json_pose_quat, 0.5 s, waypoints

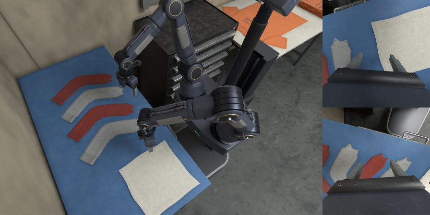R 387 -322 991, -1 0 -100, -33 94 0, 81. L 449 -11 956, 0 0 -100, 31 95 0, 81. Base. Camera 625 330 1836, -32 -45 -83, -84 55 2
{"right": {"position": [0.387, -0.322, 0.991], "rotation": [0.003, 0.166, -0.986, 0.000], "gripper": 0.081}, "left": {"position": [0.449, -0.011, 0.956], "rotation": [0.001, -0.159, -0.987, -0.002], "gripper": 0.081}, "base": [0.000, 0.000, 0.000]}

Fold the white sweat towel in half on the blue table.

{"right": {"position": [0.425, -0.191, 0.971], "rotation": [0.001, 0.387, -0.922, -0.002], "gripper": 0.067}, "left": {"position": [0.465, 0.087, 0.946], "rotation": [0.002, -0.372, -0.928, -0.001], "gripper": 0.067}, "base": [0.000, 0.000, -0.001]}
